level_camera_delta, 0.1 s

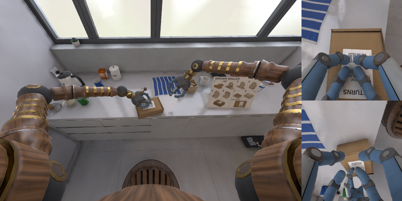R 190 633 577, -41 91 -2, -62 -30 -73, 47, tips 0 -34 179, 33 0 178, 0 34 179, -33 0 179. L -20 732 553, 67 72 19, 69 -50 -53, 18, tips 0 19 178, 19 0 179, 0 -18 178, -19 0 179. Base. Head 0 52. Camera 827, 0 79 62, 100 0 0

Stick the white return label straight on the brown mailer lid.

R500500499500500500501t500500500r500500500 L501488498500500500505t500500500i500500500m497496502r497498501 B500500500
